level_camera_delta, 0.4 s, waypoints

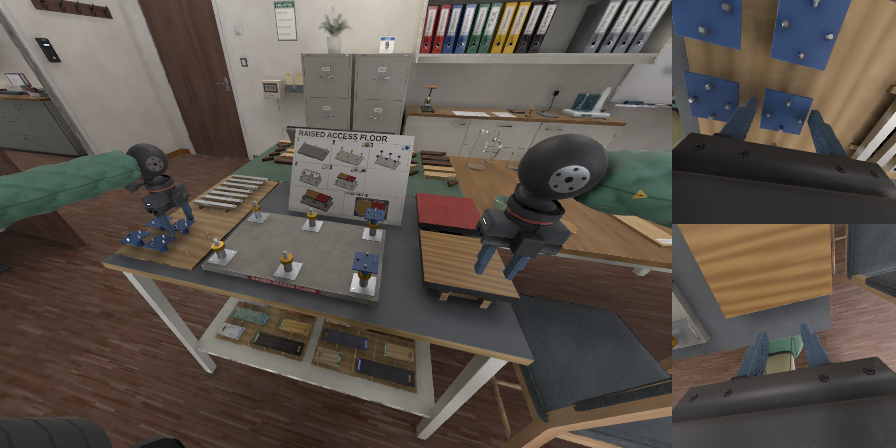R 309 331 297, 0 100 0, 97 0 -24, 42. L -499 429 578, 0 100 0, 24 0 97, 68. Base. Camera 454, 0 60 80, 100 0 0

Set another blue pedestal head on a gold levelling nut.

R500500500500500500500 L501503500500500500500
